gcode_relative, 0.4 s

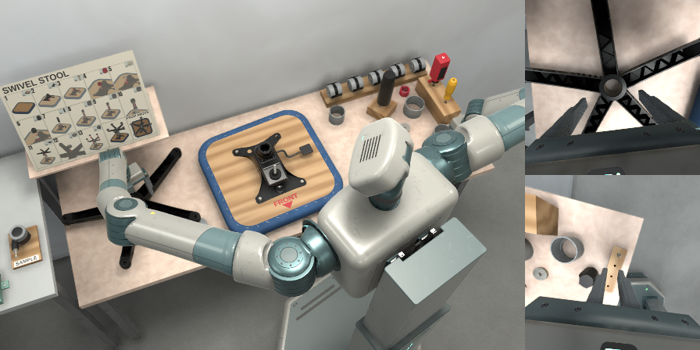R 203 -570 76, 0 1 -100, -98 19 0, 24. L 712 418 92, 0 0 -100, 1 -100 0, 122. Base. Camera -286 512 1784, 42 -26 -87, -58 -82 -4

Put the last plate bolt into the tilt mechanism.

T1 G91 G1 X-10.8 Y-21.4 Z-15.0
T2 G91 G1 X0.0 Y-0.3 Z0.1
